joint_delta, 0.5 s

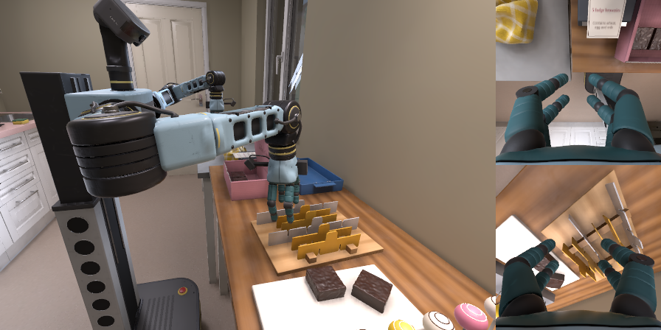R joints 108 74 -103 111 91 -86 -21, 460 -333 130, 13 0 -99, 53 85 7, 63, tips 19 -40 131, 19 40 131, -19 40 131, -19 -39 131. L joints 112 81 -90 126 -74 105 -42, 357 304 201, 0 0 -100, 0 -100 0, 28, tips 19 22 131, 19 -22 131, -19 -22 131, -19 22 131. Torso joints 663. Base. Camera 263 -785 420, 21 91 -35, 98 -22 1

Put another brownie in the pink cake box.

R469583517378463571053501t500500500i500500500m500500500r500500500 L500499500500500500500500t500500500i500500500m500500500r500500500 B500500500
